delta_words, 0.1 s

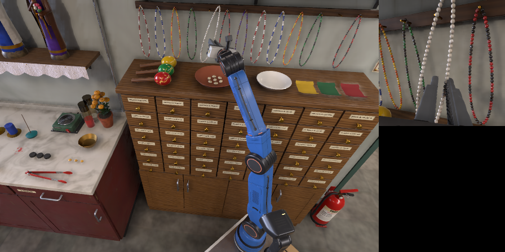R 120 488 1143, -23 6 97, 95 24 21, 15. Camera 2055, 0 69 72, 100 0 0

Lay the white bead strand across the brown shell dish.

R right 4 down 7 near 18 tipnear 6 ccw 1 tipleft 8 close 15
